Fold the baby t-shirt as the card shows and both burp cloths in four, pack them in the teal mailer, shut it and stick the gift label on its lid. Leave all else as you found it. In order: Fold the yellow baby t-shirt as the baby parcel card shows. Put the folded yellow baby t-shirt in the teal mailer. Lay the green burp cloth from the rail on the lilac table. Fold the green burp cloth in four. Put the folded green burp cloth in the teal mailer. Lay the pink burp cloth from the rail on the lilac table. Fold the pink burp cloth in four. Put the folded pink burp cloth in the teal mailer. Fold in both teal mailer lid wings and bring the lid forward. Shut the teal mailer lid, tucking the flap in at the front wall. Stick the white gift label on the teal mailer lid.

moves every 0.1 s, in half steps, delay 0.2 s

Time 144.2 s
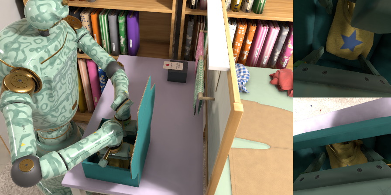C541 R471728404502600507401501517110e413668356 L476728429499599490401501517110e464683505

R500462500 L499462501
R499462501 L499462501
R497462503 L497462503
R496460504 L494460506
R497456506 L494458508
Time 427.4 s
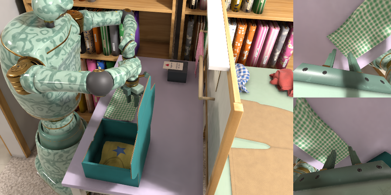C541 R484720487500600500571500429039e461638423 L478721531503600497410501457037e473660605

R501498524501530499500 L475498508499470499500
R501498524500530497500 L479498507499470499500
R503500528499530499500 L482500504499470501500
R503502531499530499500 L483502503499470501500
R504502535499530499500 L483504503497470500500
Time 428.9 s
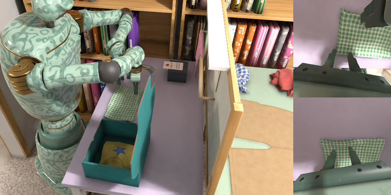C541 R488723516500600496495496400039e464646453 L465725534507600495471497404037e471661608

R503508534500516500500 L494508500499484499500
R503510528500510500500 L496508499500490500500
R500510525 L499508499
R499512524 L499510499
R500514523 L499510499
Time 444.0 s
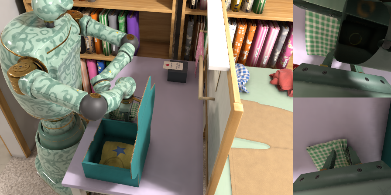C541 R478735476501600508483508402038e456652409 L455735479509599506484507402037e480666540

R500502506503500500492 L500502506503500500490
R500504506503500500500 L501504507503500500490
R501504507503500500494 L501504507503500500496
R500502508504500499500 L501504507504500499500
R501502507504500499493 L501504507506500500492
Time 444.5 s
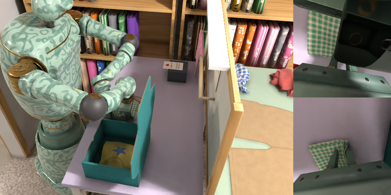C541 R479735478501600510483510402018e456653409 L455736480509599508483509402018e480666540

R500504506506500500500 L500502508506500500500
R500504506506500500494 L500502508506500500494
R501502507503500500494 L500502508504500499494
R501502507501500499500 L501502507
hold
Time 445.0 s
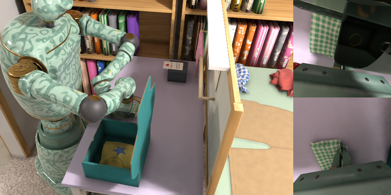C541 R479735479502599514483514402005e455654408 L455736482510599512484514402005e480664539

R500504503
R500504500501500501490 L500502503
hold
hold
hold
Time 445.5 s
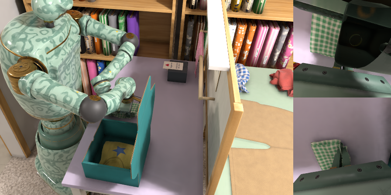C541 R479735480502599515483515403004e455655408 L456736483510599513484514402005e481664540

R500496503497500500500 L500494503
R501486504 L499486504499502501500
R504478507496500501500 L500476506
R504472504496500501500 L503472506496500501495
R504474504494500500500 L501472504
R501478504 L500478506497500503500
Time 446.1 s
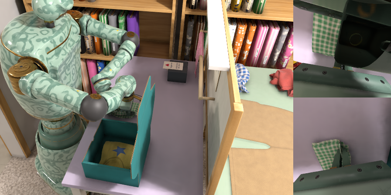C541 R480731481501599512483512402004e457652410 L456732484509599512483513402004e482661542

R503486503497500500500 L500486503
hold
R500500500
hold
hold
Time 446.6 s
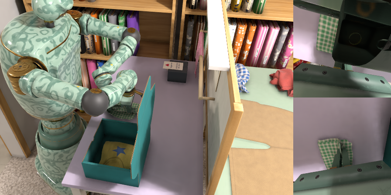C541 R480728481501600510483510402004e457649411 L456729484508599510483511402003e483659543

hold
R499504499501500499500 L497504500501500499500
R499508499504500499500 L496508499
R497514497506500500500 L496514496504500499500
R496516496507500499500 L496518496504500499500
R496514496 L496516496504500499500
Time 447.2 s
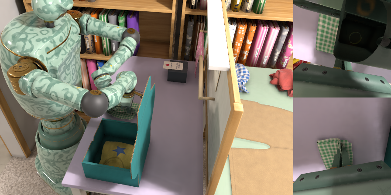C541 R480730481501599512483512402004e457651410 L456730484509599511483513402003e482660541

R496510493504500499510 L494512494504500499511
R496506493 L496506493
R497502492501500499510 L497500492500500500511
R497498489500500500500 L499498490
R499498487500500500510 L499498487500500500509
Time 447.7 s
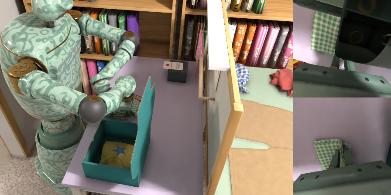C541 R479732479502599516483516403023e455654406 L455733482510599514483516403024e481661538

R497498486499500501500 L497498486
R496498487497500500509 L497498486497500500509
R496496490 L496496490
R499494493497500500500 L497494494497500500500e499508501
R500486497496500501500 L499486496497500500500e501502507
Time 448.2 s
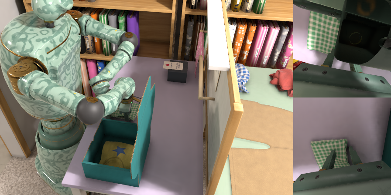C541 R479732476502599514483515403042e453653404 L455733479510599513483514402042e480661536

R500478503494500500500 L500480503494500500500e506492511
R500474508493500501500 L500474508493500501500
R501474513493500501500 L501474513492500503500
R504484521493500501500 L506484520493500501500
R507494530492500500500 L507494530492500500500
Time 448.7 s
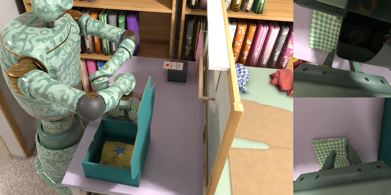C541 R479727477501600510483510402042e455648407 L455728480509599508483509402042e481659540

R507498541490500501500 L507498541492500500500
R510498550490500501500 L508498551492500503500
R511498557492500503500 L511500557492500503500
R511500557493500501500 L511500557492500500500e505516579
R510500552492500500500 L511500551493500501500
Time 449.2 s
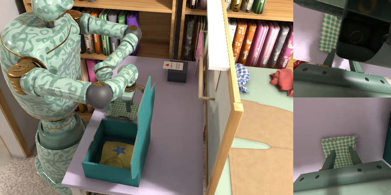C541 R481726488499600502483501401042e461647421 L457727491507600500483501401042e485660555

R508500545492500500500 L508502545493500501500
R508506537494500500500 L507508538
R506514528496500501500 L504514530497500500500
R504518521 L504518521497500500500
R503516517497500500500 L504518516497500500500
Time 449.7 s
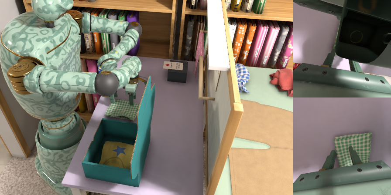C541 R484728499498600495483495402042e464648436 L460728502507600494483495402042e484664571

R501510510 L501512510
hold
hold
hold
R500504497 L500504500499500501500
